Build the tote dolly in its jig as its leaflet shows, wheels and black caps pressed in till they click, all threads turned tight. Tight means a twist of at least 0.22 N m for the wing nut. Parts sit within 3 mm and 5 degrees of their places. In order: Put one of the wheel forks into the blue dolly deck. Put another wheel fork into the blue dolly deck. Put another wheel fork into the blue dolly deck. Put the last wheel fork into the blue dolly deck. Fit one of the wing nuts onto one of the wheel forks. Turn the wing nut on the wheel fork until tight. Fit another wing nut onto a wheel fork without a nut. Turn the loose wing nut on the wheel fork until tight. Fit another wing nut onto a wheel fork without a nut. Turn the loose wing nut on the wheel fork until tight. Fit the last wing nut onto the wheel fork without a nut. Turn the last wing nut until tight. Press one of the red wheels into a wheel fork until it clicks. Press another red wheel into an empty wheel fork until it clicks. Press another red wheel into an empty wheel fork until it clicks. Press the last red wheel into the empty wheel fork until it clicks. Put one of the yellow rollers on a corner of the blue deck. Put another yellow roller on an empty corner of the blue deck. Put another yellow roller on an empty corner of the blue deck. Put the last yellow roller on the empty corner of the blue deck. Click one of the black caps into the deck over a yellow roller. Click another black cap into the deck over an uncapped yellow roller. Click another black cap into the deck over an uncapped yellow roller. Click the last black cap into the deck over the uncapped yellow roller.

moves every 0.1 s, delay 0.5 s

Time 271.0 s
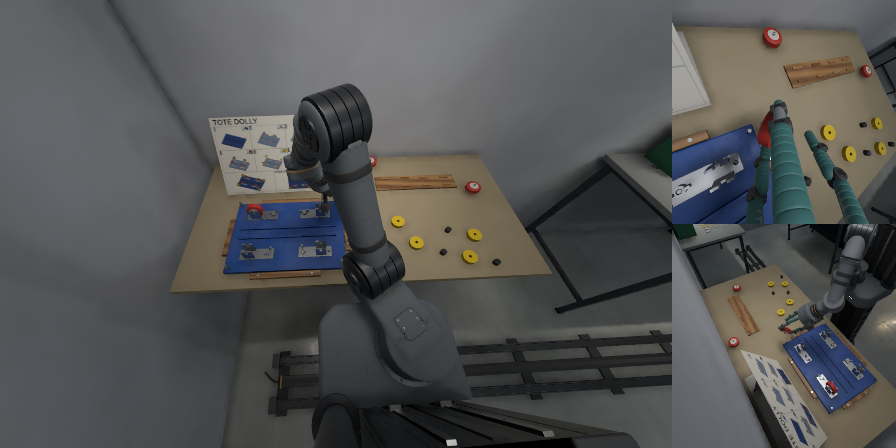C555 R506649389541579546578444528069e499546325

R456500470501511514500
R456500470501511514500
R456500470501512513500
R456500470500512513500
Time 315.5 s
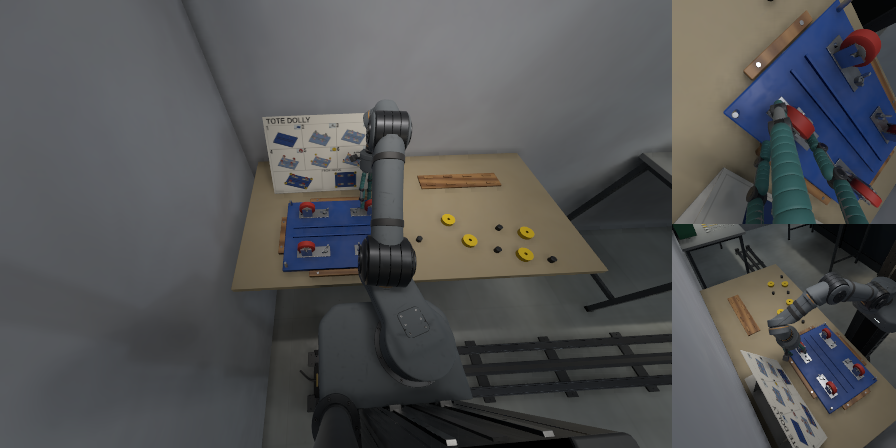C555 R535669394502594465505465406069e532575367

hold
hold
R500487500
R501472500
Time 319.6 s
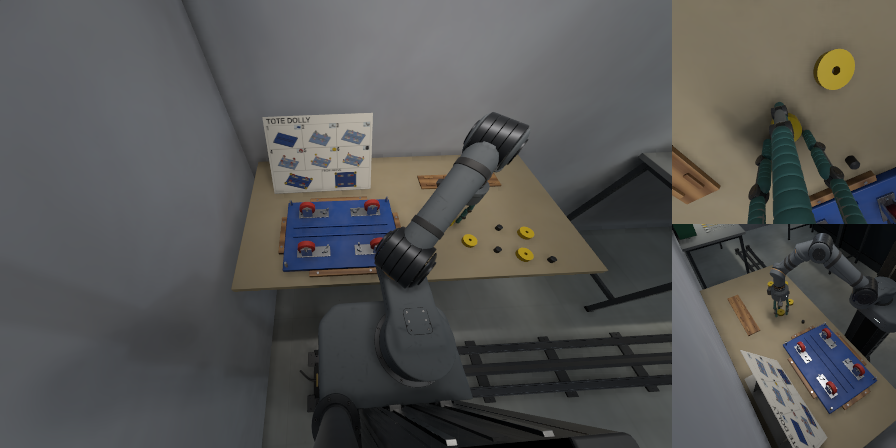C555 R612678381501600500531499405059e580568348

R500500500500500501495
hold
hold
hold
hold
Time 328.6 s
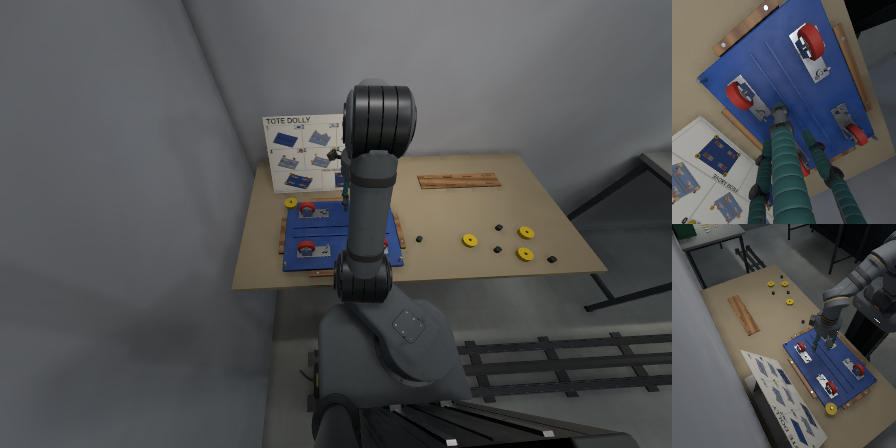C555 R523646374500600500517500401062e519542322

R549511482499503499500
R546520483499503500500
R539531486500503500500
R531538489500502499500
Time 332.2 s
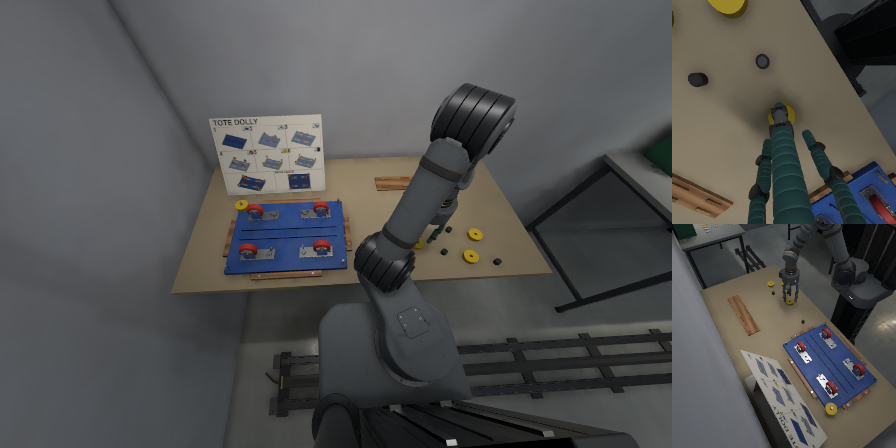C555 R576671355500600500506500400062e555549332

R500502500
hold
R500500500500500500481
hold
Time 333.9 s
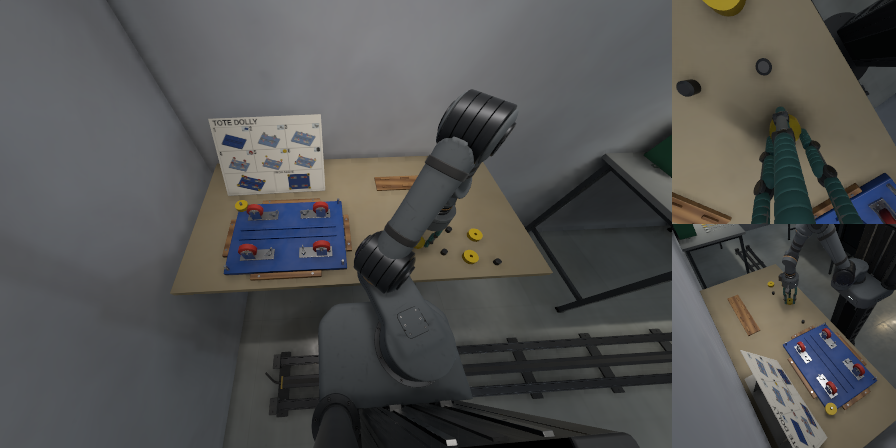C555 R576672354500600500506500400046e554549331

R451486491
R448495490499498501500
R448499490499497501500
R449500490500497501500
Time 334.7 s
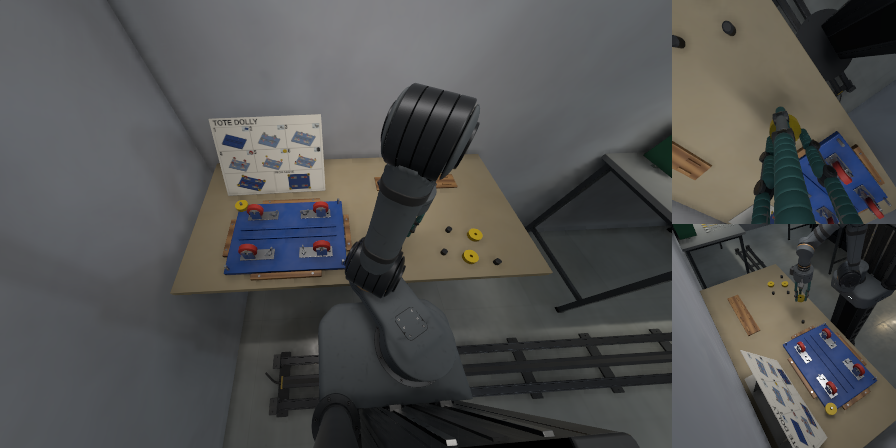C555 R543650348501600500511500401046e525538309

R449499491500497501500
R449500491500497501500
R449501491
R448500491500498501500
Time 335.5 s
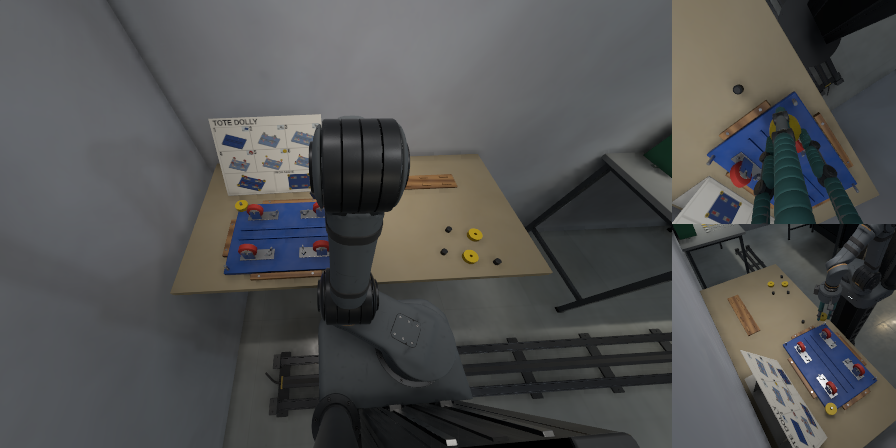C555 R498650340501600500518500402046e505539296

R448500491500497501500
R448500491500497501500
R448500491
R448500492500498501500
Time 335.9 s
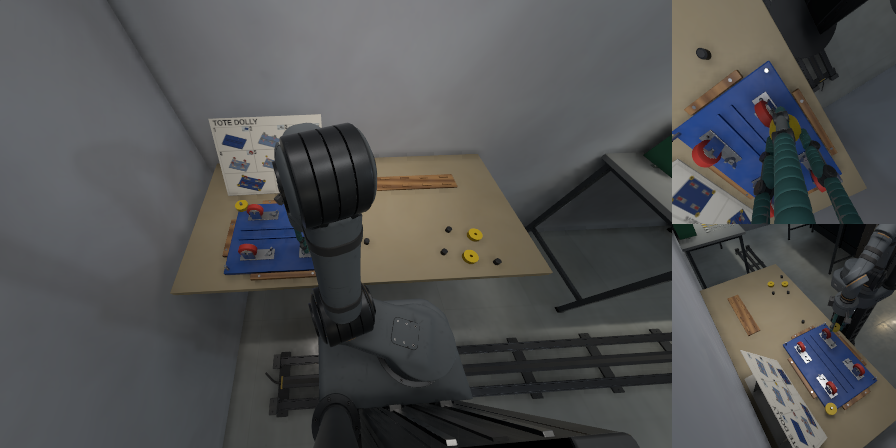C555 R479650336501600500521500402046e497540294

R449500492500497501500
R449501492501497502500
R448502491501497502500
R450507492
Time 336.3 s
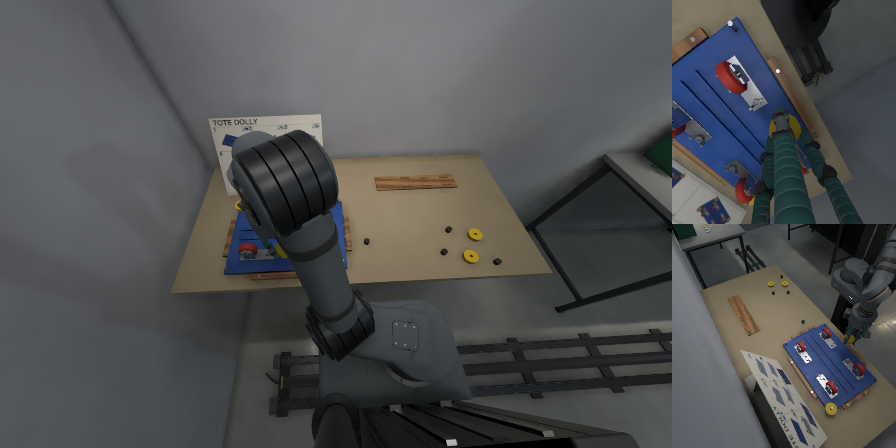C555 R453650331501600500525499403046e486543294

R453513493500498501500
R463519495
R476520497500499502500
R489513499500499502500
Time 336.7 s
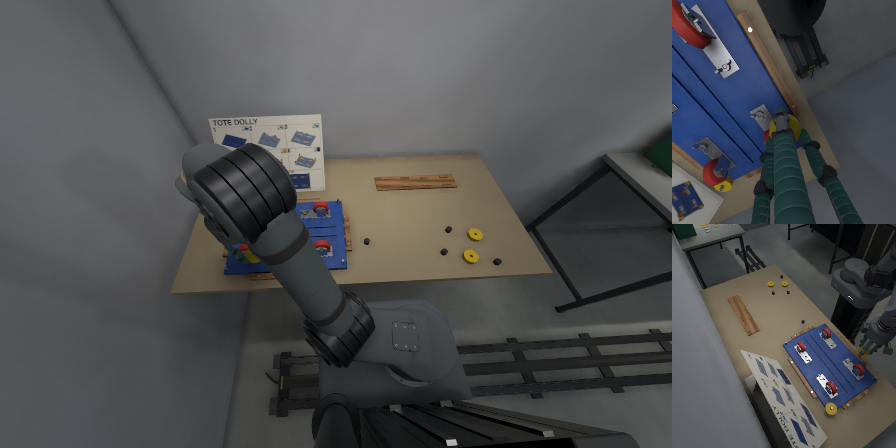C555 R433651327501600500529500404046e473549295

hold
hold
hold
hold
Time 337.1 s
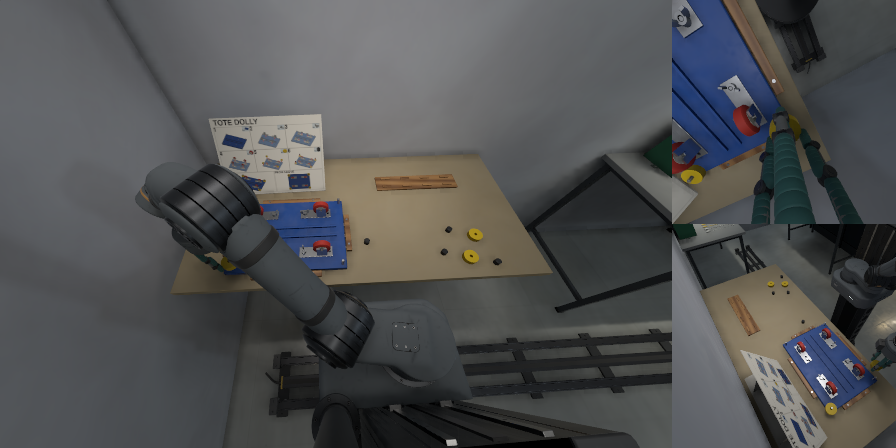C555 R418658324501600500531500405046e461557297

hold
R500500501
hold
R500500501
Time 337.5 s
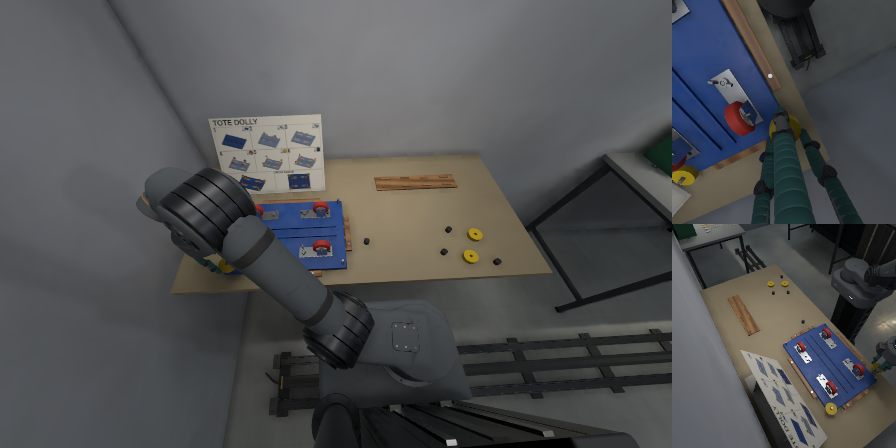C555 R417659324500600500531500405046e461557297

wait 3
R490503503
R481507506
R482509506
R488508504
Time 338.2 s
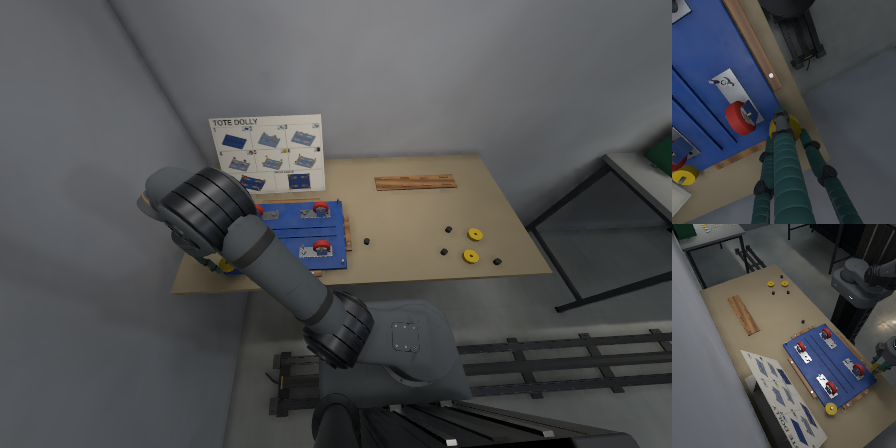C555 R417659325500600500531500405046e461558297

R495507502
R499509500
R500510500
R500510500
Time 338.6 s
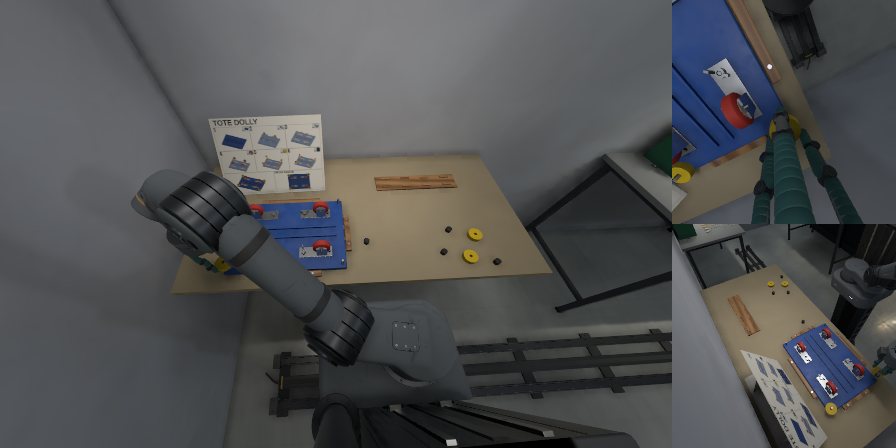C555 R411662326501600500531499405046e456562300

R500510500
R500510500
R500511500
R500512500
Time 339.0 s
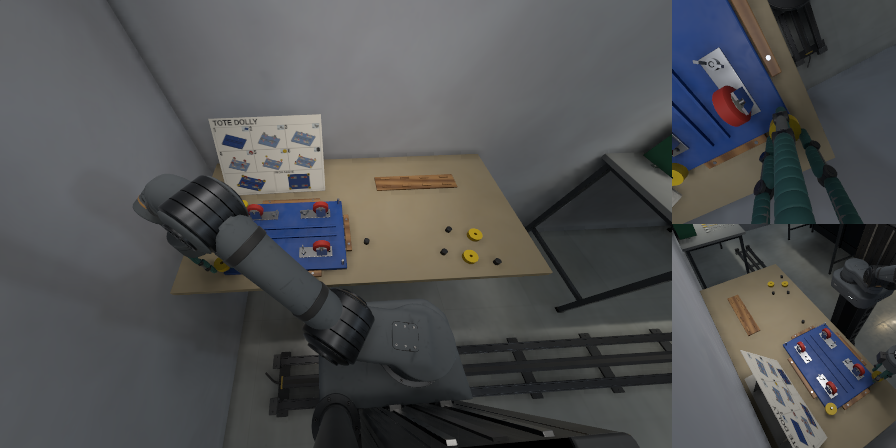C555 R410665327500600500531500405046e455565301

R500511500
R500508500
R500504500
hold
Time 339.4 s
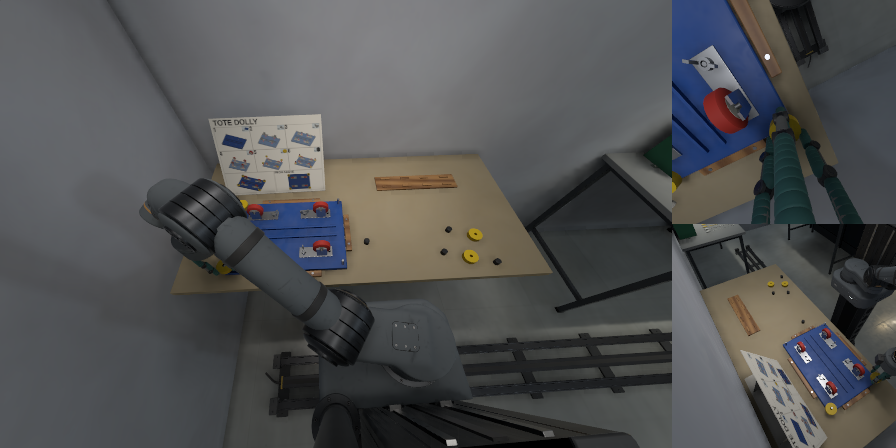C555 R409670327500600500531500405046e453567301

hold
R500502500500500499510
hold
hold
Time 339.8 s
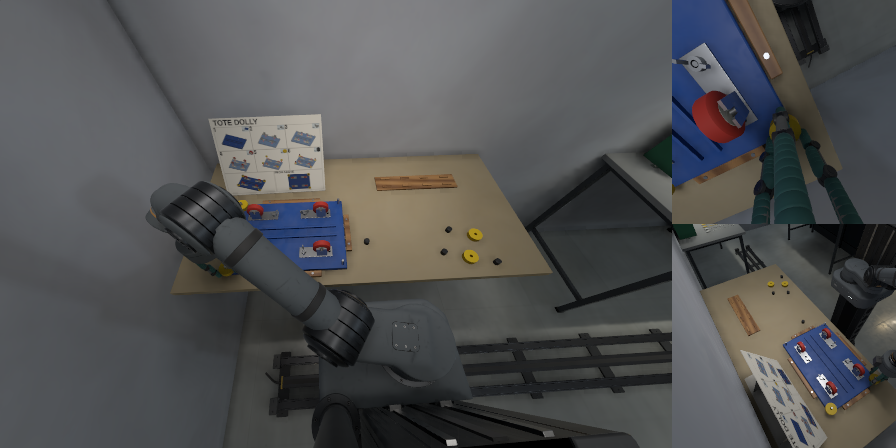C555 R409673327500600500531500405046e452568302

hold
hold
hold
hold
hold
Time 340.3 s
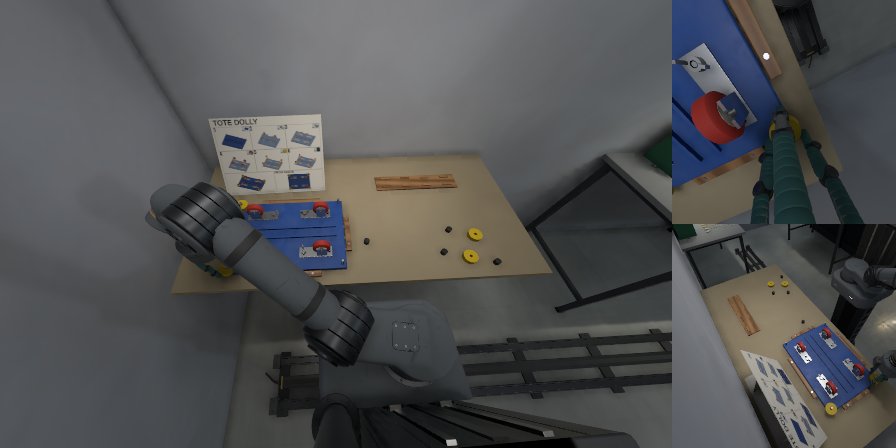C555 R410674327501600500531500405056e452569302

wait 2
R500499499
hold
R500500500
hold
R500498500
R500486500
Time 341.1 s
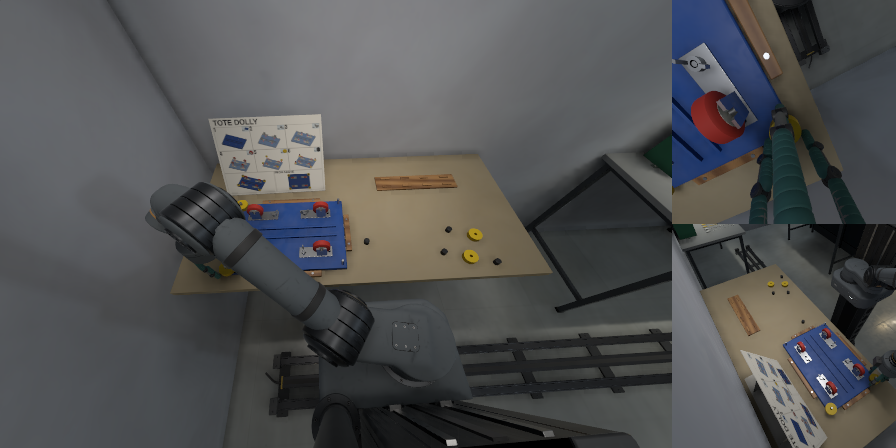C555 R409674327501600500531500405057e452569302

R501471500
R503458500
R508452501
R522457501500501500500e524475490
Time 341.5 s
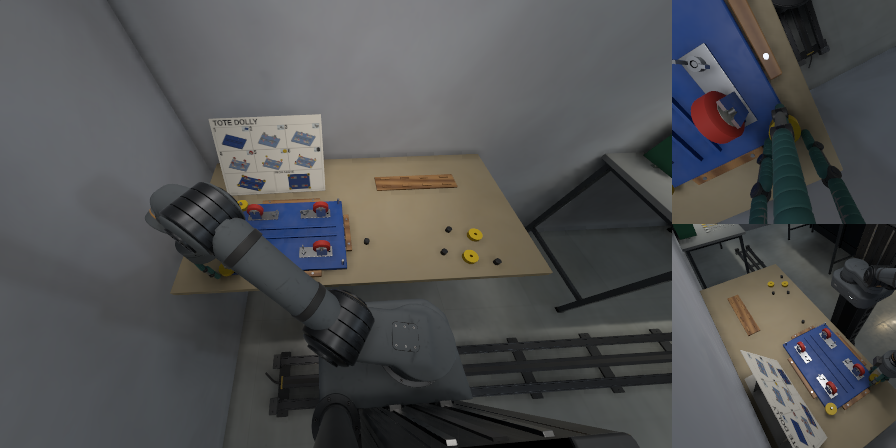C555 R409673327501600500531500405057e452568302

R537467502500503500505
R548480502500504499500
R554490504499504499500
R555497504499504499500
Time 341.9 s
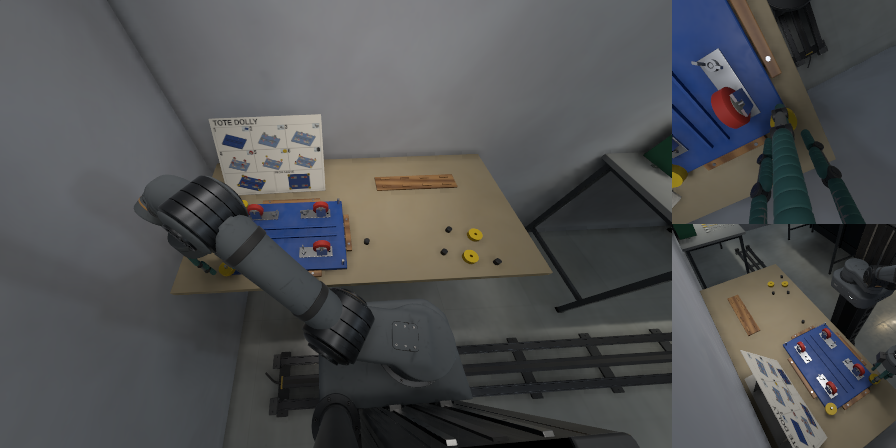C555 R410660327500600500531500405057e458560299

R556500503499504499500
R556500502500504498500
R556500503500504498500
R556501504499504499500
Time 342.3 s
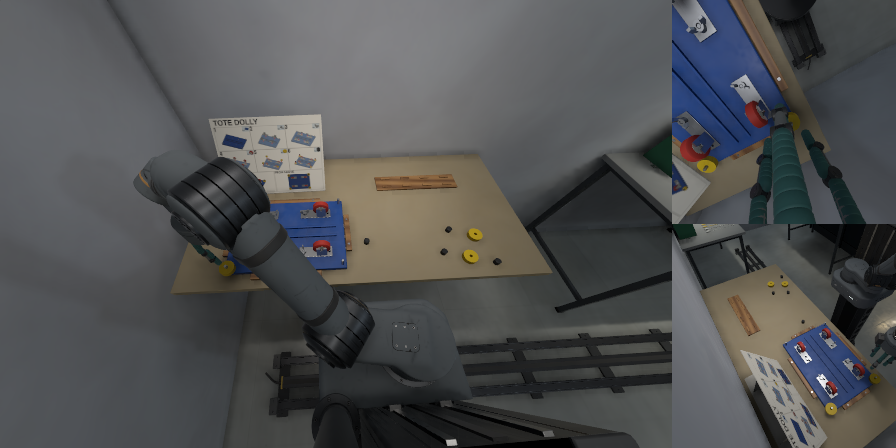C555 R427647328499600501527501404062e473549295

R556501504499504499500
R556500503500504498500
R556500503500504498500
R556501503499504499500
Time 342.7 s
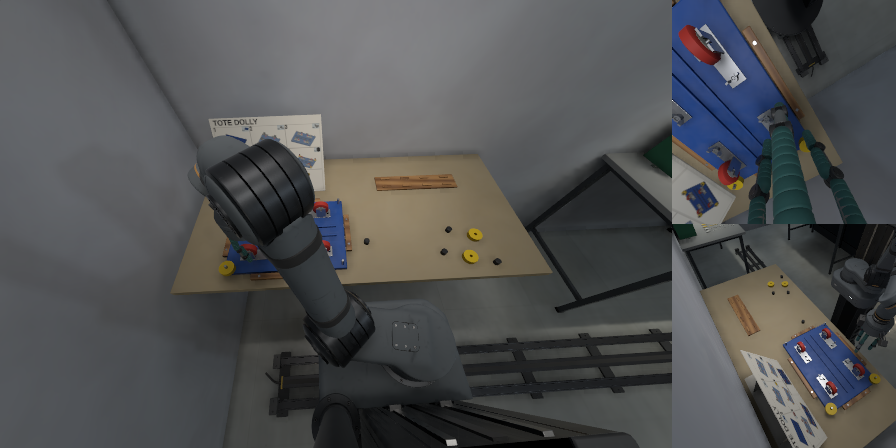C555 R451647330499600501521501402062e487542291

R556501504499504499500
R556501504499504499500e510499496
R555500503499504498500e504500498
R555500502500504498500e505501503
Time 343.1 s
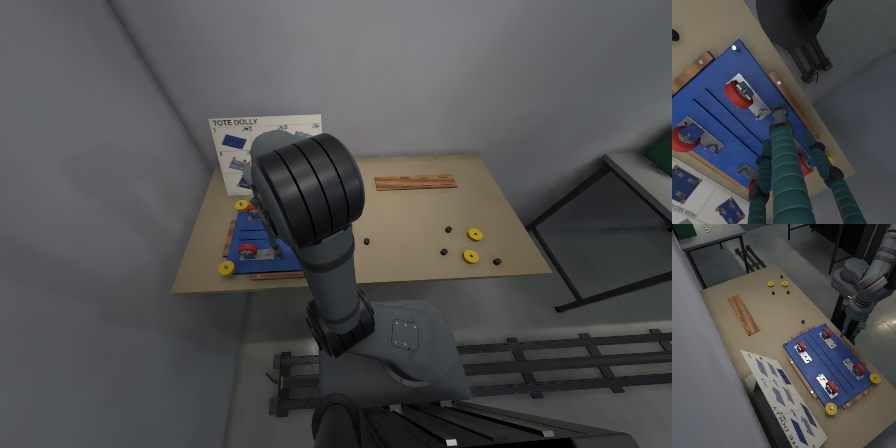C555 R475647331499600501516501401062e499539288

R556501503500504498500e507501507
R557501504499504498500
R556500503499504498500
R556500504500504499500
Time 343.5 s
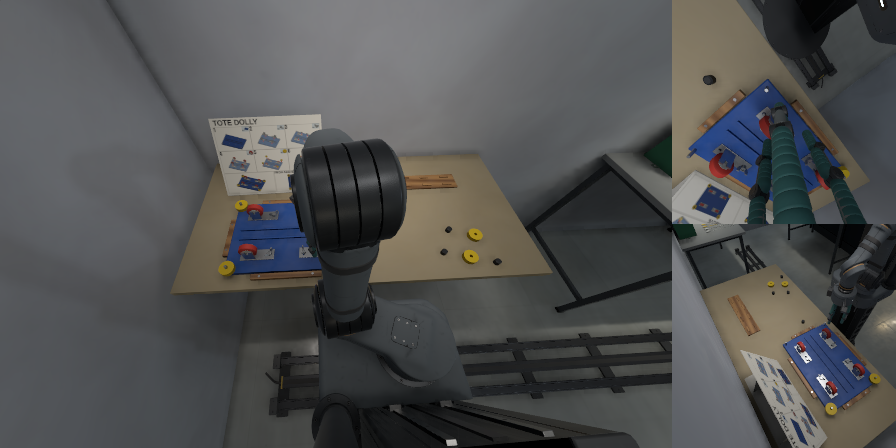C555 R499647333498600500510500400061e504538286

R556501504500504499500
R556501503500504499500
R556500503500504499500
R556500504499504499500
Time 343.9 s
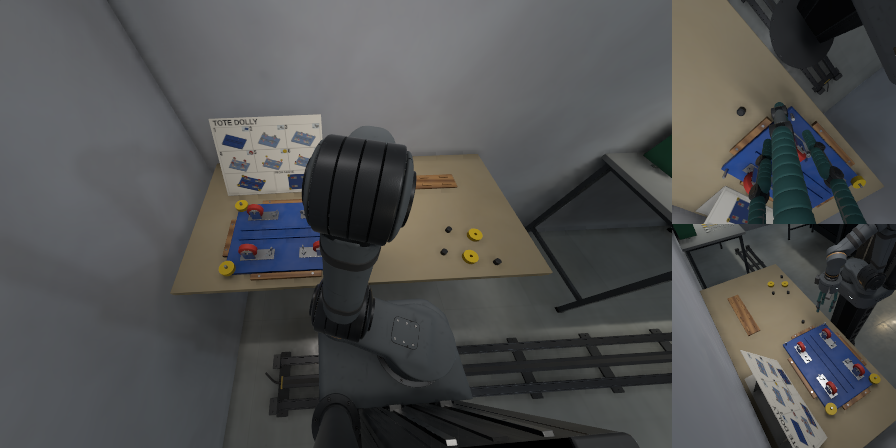C555 R523647335499600500504500400062e509538291

R555500504499504499500
R555501504500504499500
R555501503500504499500
R555500503500504499500
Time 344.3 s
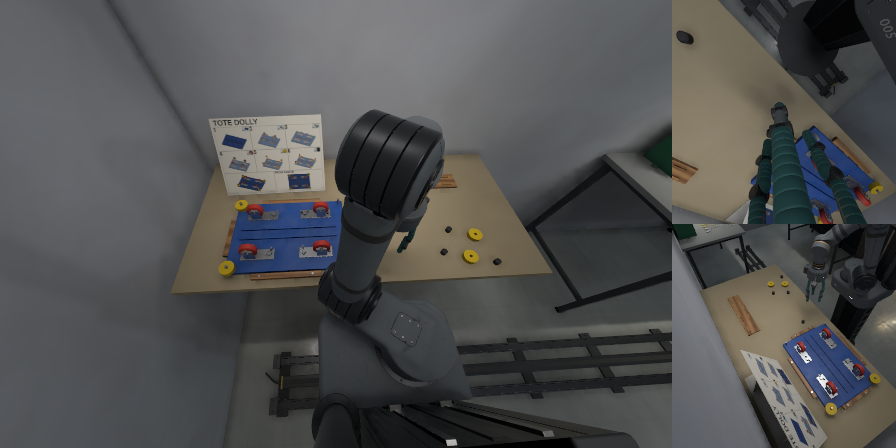C555 R547647336499600501498501400062e519539300

R555500504500504499500
R555502504501504499500
R554504504501504499500
R552511503501504499500
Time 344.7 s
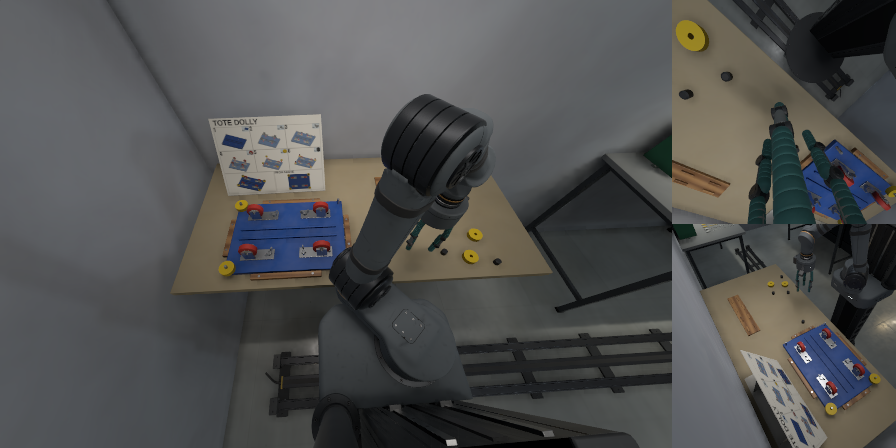C555 R574647338499600500491499400062e535541310

R548521504500503499500
R541532503500503499500
R533539503
R522538502501501498500
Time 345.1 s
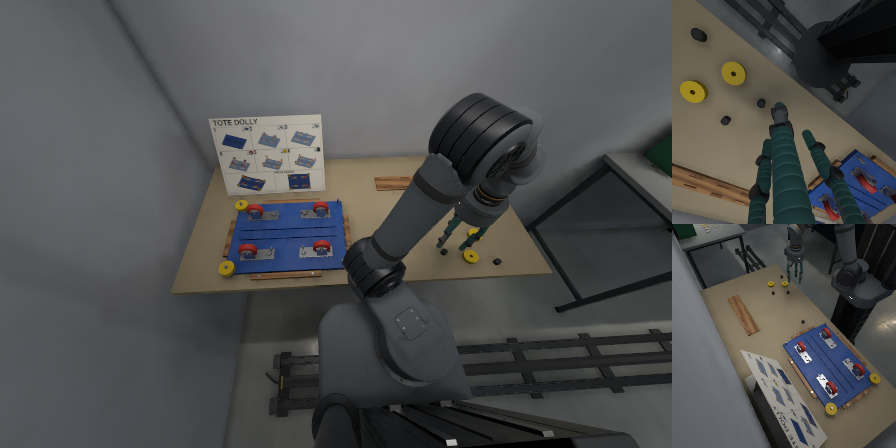C555 R598648340498600500485499401062e554546317

R512532502501501498500
R505518501
hold
R499500500
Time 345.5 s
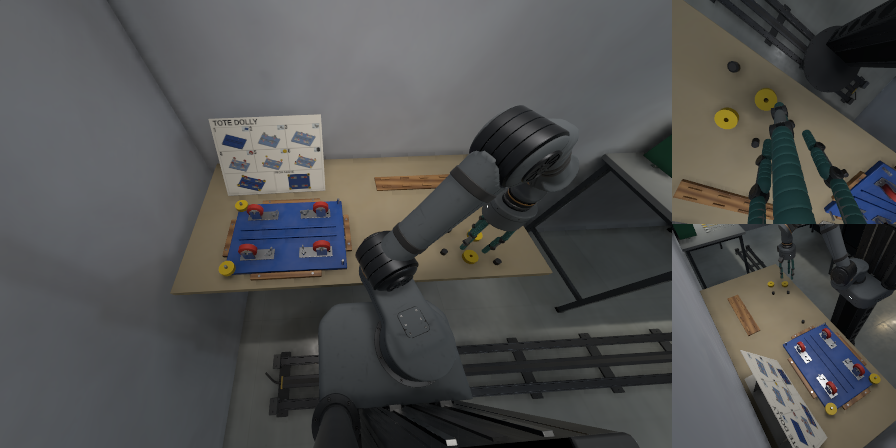C555 R615659340498600499481499402062e573555322

hold
R500501500
R502507500
R503513499501501500500
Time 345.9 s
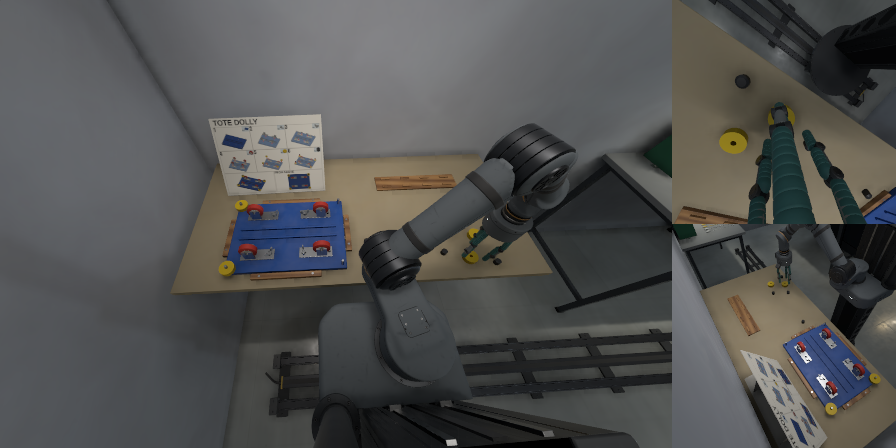C555 R620670341499600499480499402061e578560324

R503514499
R501513499
R500511500
R499509501
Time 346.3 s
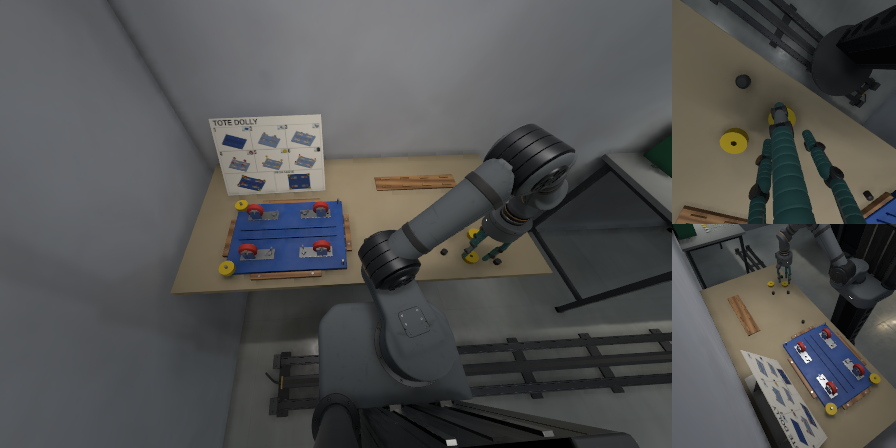C555 R621671341500600500480500402061e579560324

R500505501
R500502500
hold
hold
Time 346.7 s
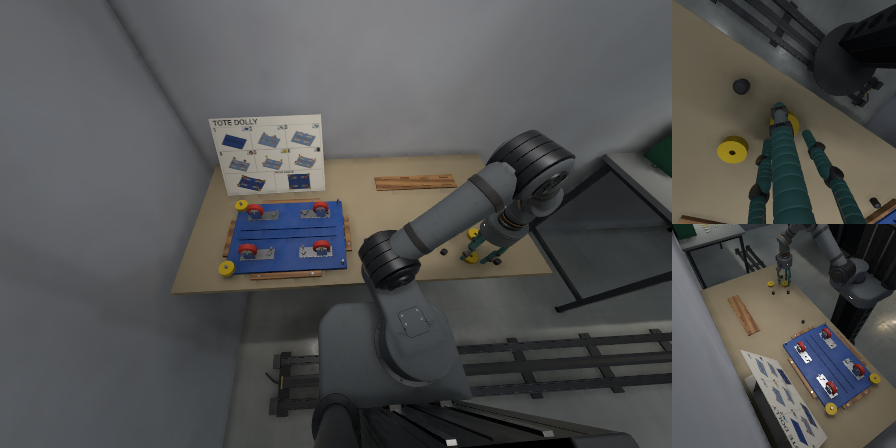C555 R621676341500600501479500402062e581563324

R500500500500499500481
hold
hold
hold
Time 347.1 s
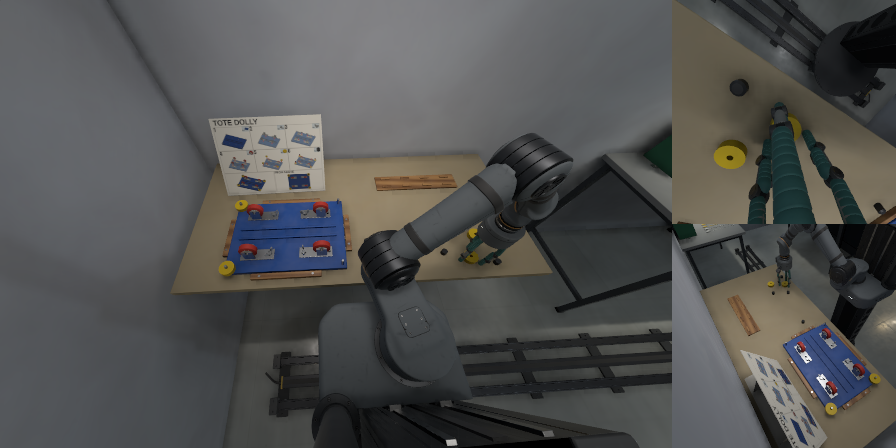C555 R621678341500600501479500402062e582564324

hold
hold
hold
hold
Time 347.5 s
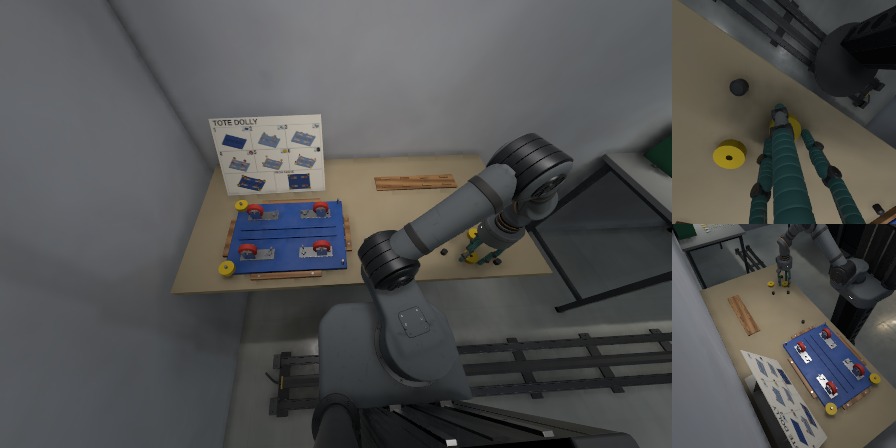C555 R621678341500600501480500402047e582564324

R499486500e490495497
R497472500e484487494
R486463498500499500500e476478492
R474463497499497500500e467474492
R461472495499494500500
R451483495499493501500
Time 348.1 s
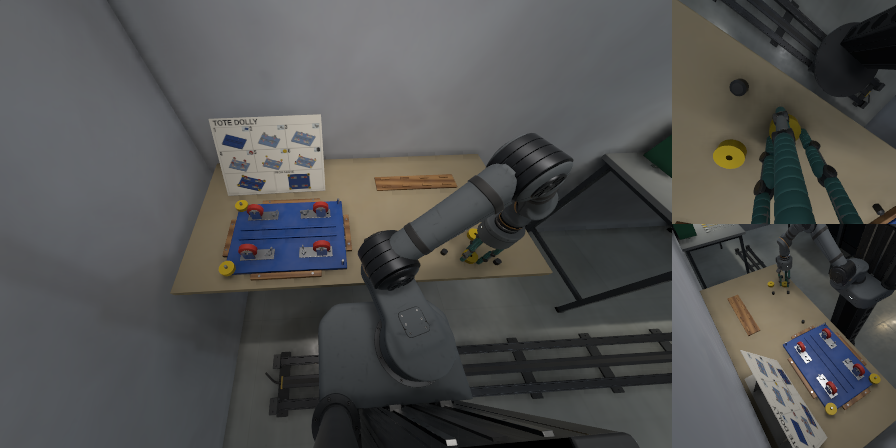C555 R621678341500600500480500402046e580563324

R447492495499493501500
R446498495499492501500
R445500494499492501500
R446500494500493501500
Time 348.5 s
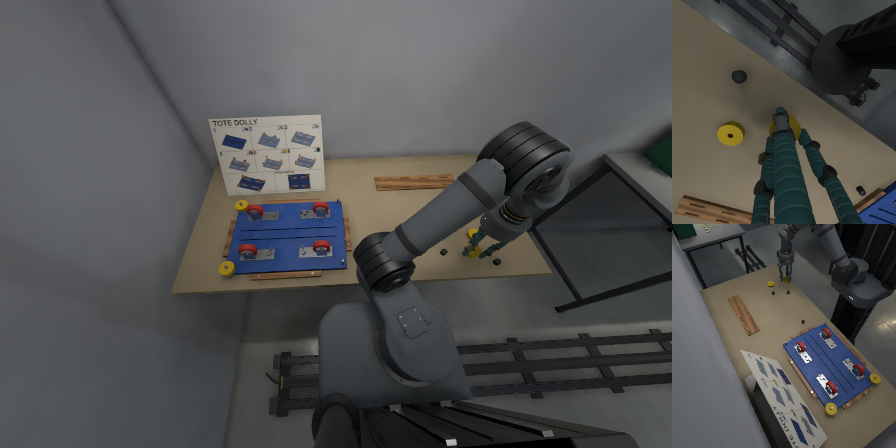C555 R611662340501600501485501401046e566553320

R446500494500493501500
R446500495499492501500
R446500495499492501500
R446500495500493501500
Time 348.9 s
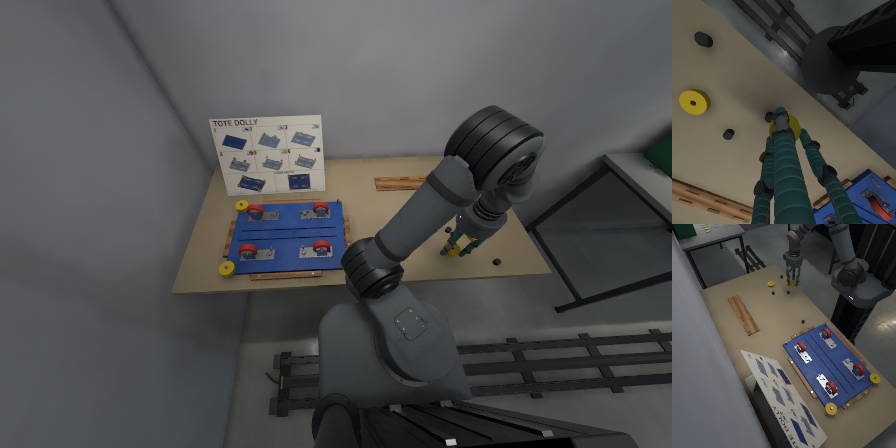C555 R587660337501600501496501400046e548547315

R447500494500493501500e466497480
R447500494499492501500e468499480
R446500494499492501500e471500479
R447500496500493500500e473500478
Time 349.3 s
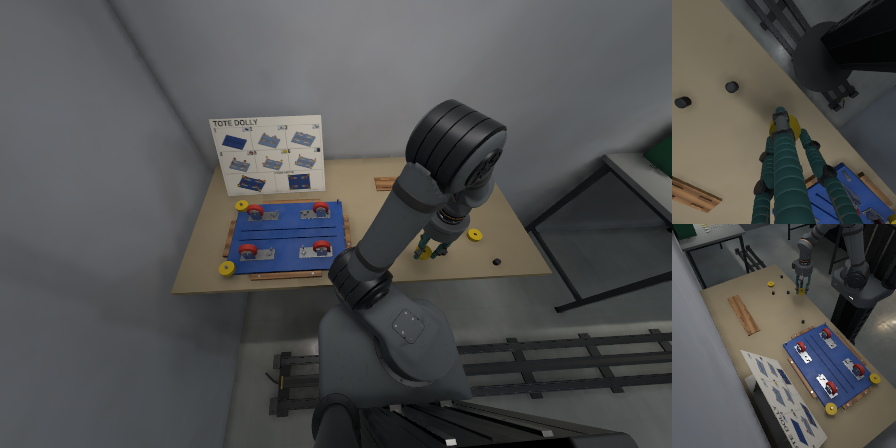C555 R567660335501600501506500400046e532543309

R448500495500493500500e476501481
R449500495500493501500e479501482
R456500496500494501500e483501485
R466500497501495501500
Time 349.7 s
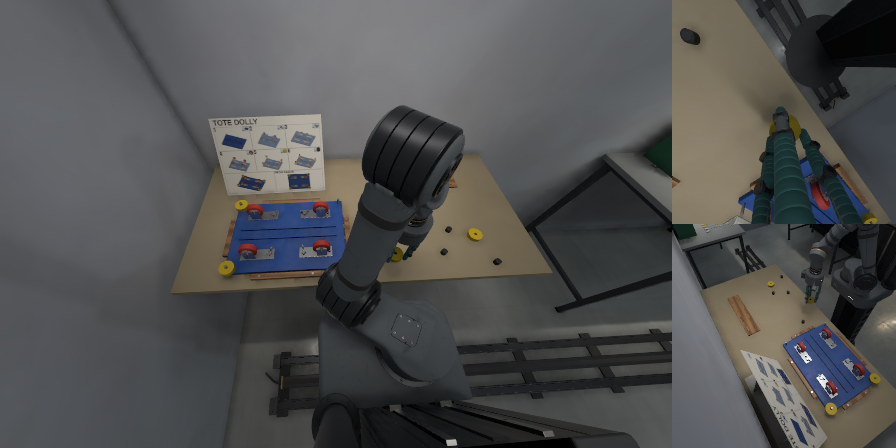C555 R543659333501600500517500402046e518541300

R481500499
R494500500500499501500
hold
hold
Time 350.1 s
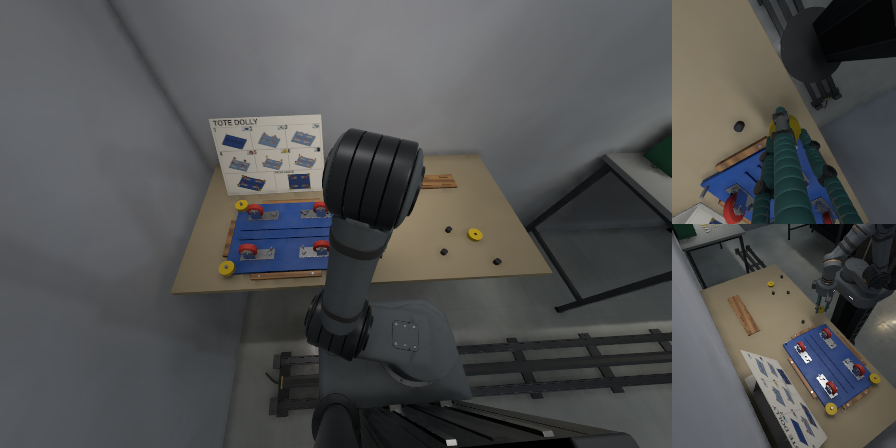C555 R519659330501600500528499404046e508542292

hold
hold
R492503504
R484506508500499501500
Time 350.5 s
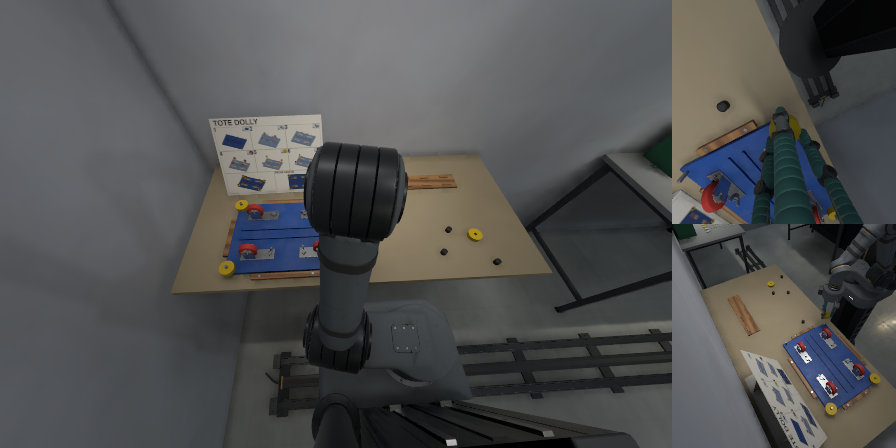C555 R513659330501600500531500405046e506542291

R484508507
R489508504
R495508502
R499509501
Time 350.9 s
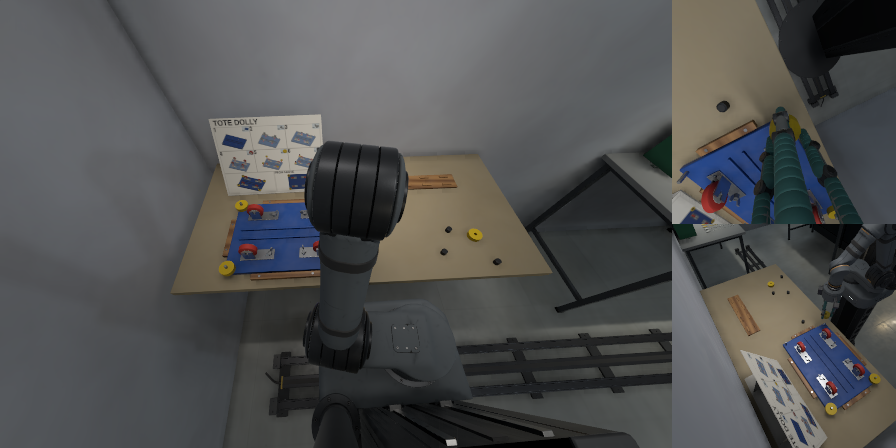C555 R511660331500600500531500405046e506542292

R500510500
R500510500
R500510500
R500510499
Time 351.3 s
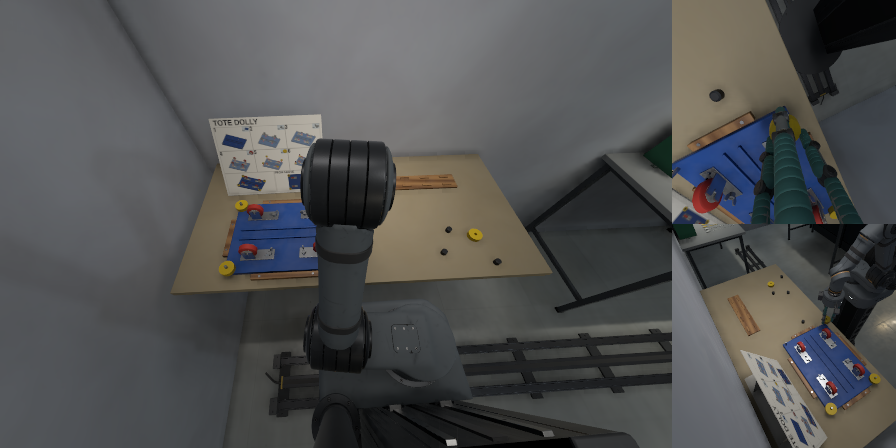C555 R507663333500600500532500405046e505544296

R500511500
R500512500
R500511500
R500508500
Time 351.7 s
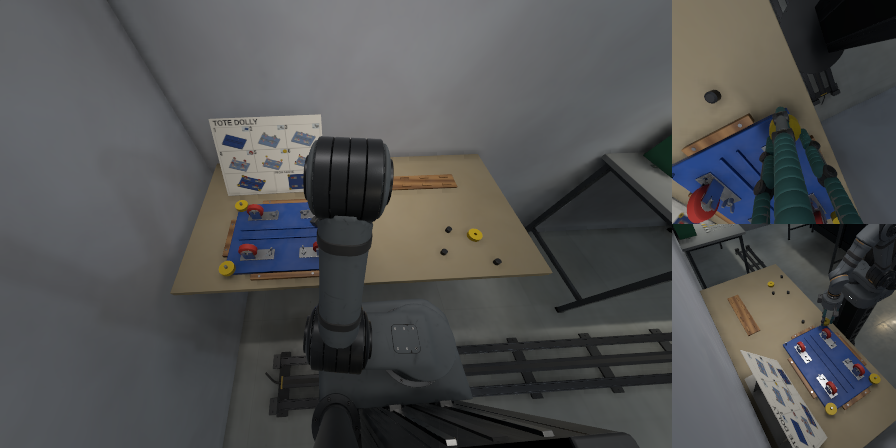C555 R507669333500600500532500405046e505546300

hold
R500501500
hold
hold
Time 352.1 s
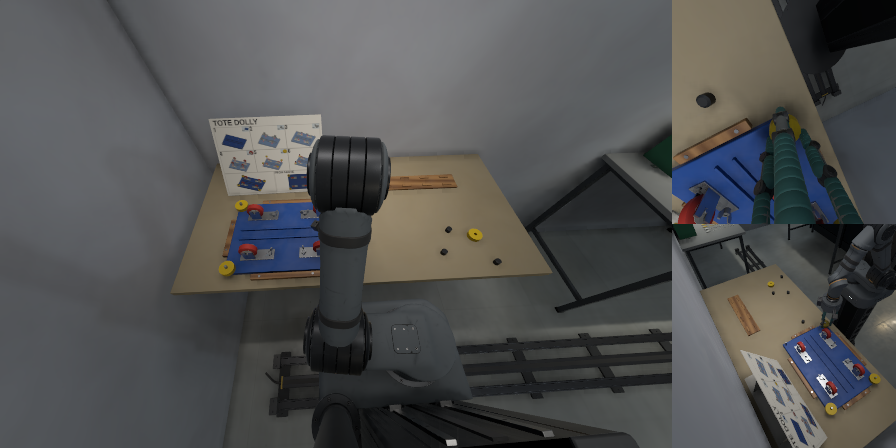C555 R507673333500600500532500405046e505548303

R500501500500500500510
hold
hold
hold
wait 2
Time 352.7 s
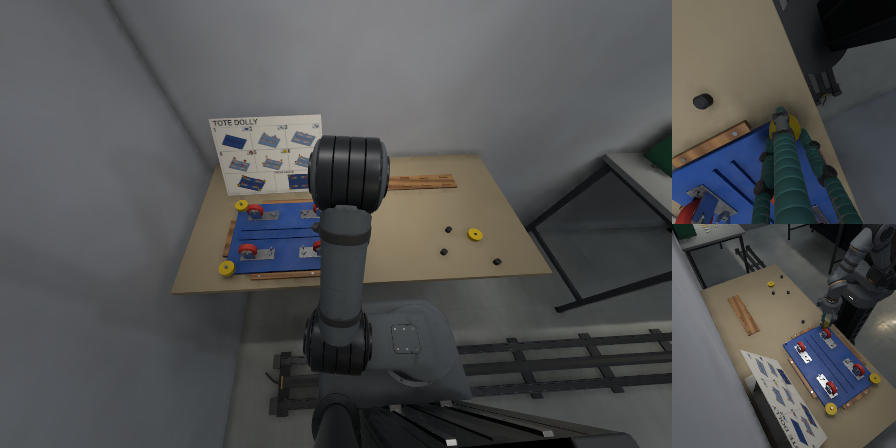C555 R507674333500600500532500405046e505549304

R500487500
R502473501
R513468503
R526471506499499500505
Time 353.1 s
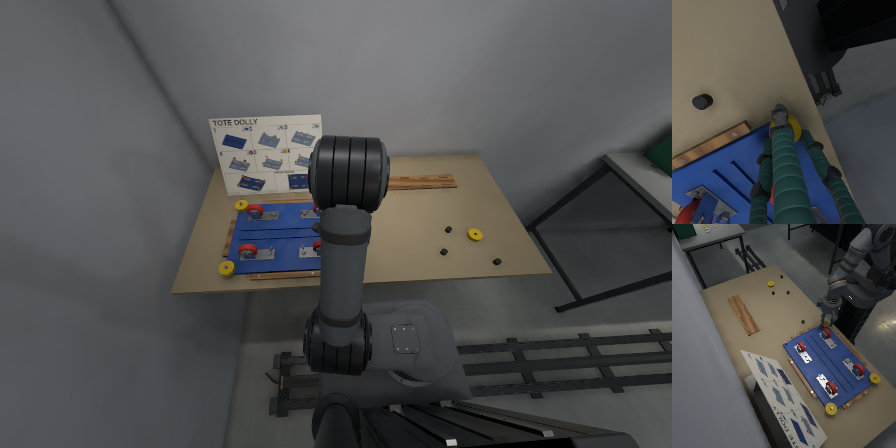C555 R507674333500600500532500405057e505549304

R539482511499497500500
R548493513499497500500
R552501513499497500500
R552504512500497499500
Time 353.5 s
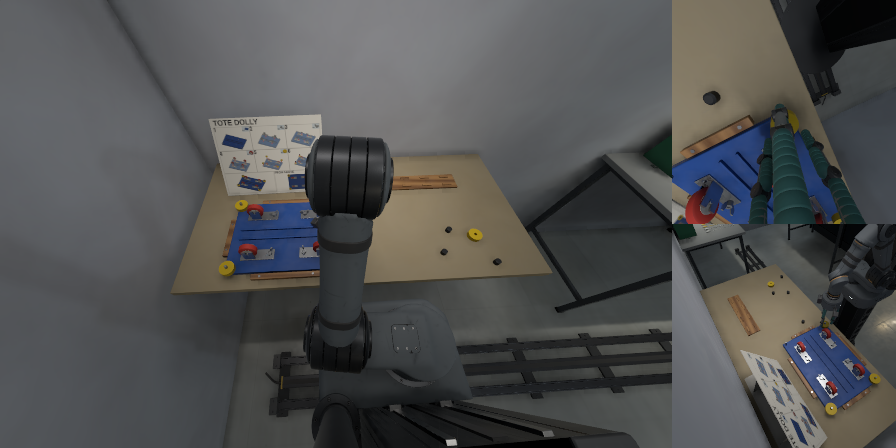C555 R511663334500600501532501405057e506544298

R552504512500497499500e526509518
R551504512500497499500
R551504512500497499500
R552505513500497499500
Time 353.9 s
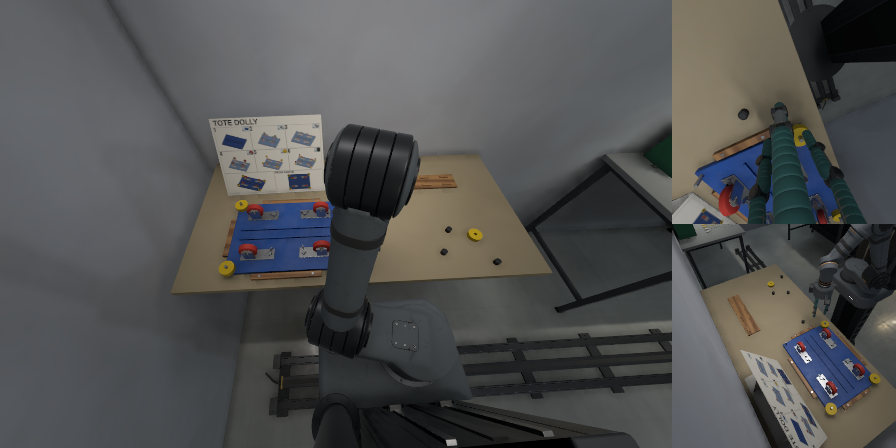C555 R528660338499600500536500407062e514543301

R551505513
R551504513501497499500
R551504513501497499500
R551504512500497500500
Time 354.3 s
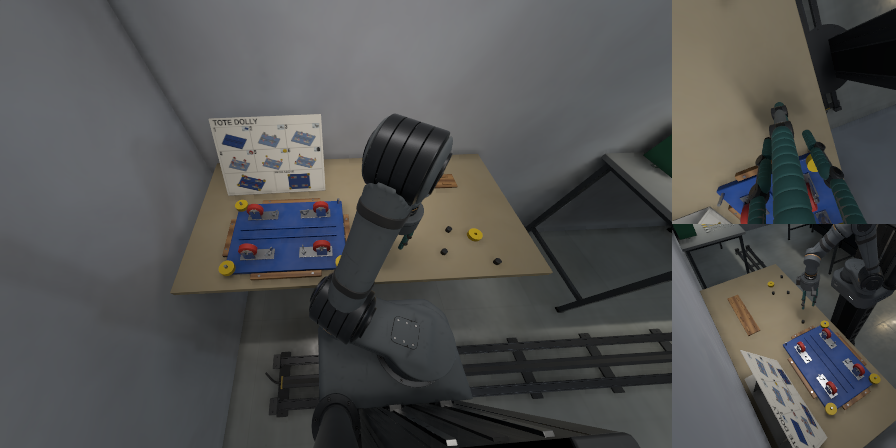C555 R554662344499600500541500409062e527547310

R551504513500497500500
R551505513501497499500
R551505512501497499500
R551504512501497499500e535519512
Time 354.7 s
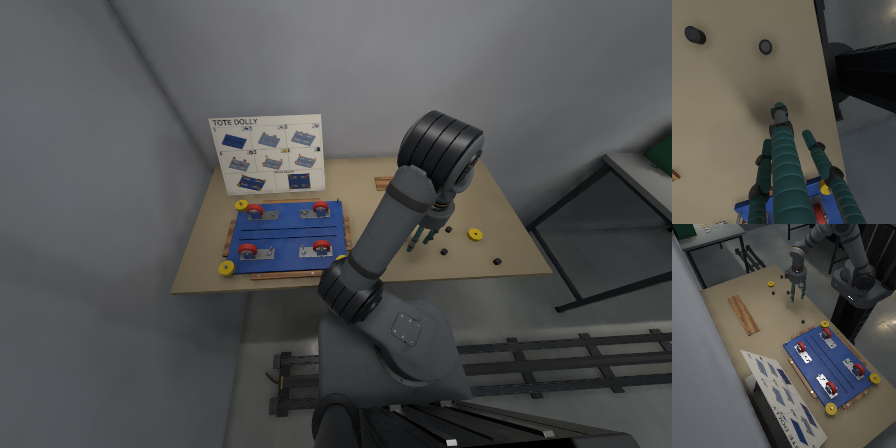C555 R574664349500600500544500410062e542551319

R551504513501497499500
R550505513501497499500
R551505513501498499500
R549504512501498499500
